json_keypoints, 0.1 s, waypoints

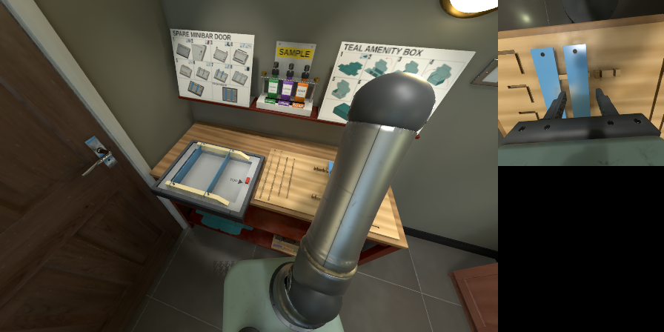R 387 -266 76, 0 0 -100, 36 93 0, 56. Base. Camera 10 145 697, 65 -4 -75, -6 -100 0
{"arm": {"points": [387.6, -266.3, 196.3, 373.5, -301.2, 76.2, 401.2, -230.4, 76.5]}, "base": [0.0, 0.0, 0.000]}

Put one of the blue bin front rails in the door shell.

{"arm": {"points": [386.7, -270.7, 188.8, 372.7, -306.1, 68.8, 400.4, -235.2, 68.8]}, "base": [-0.2, 0.1, 0.000]}
